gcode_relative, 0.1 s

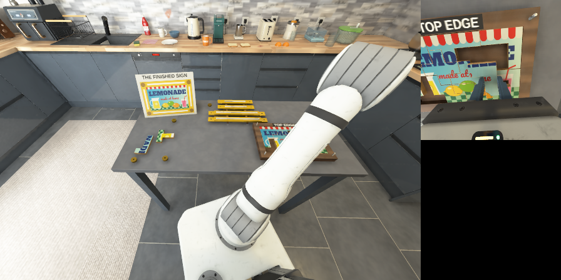R 284 -494 58, 0 0 -100, -32 -95 0, 28. Base. Head -18 50. Camera -3 126 595, 61 -20 -77, -31 -95 0

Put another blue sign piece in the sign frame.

G91 G1 X1.1 Y-0.4 Z-2.3 A0.0 B0.0 C0.0 S0.0
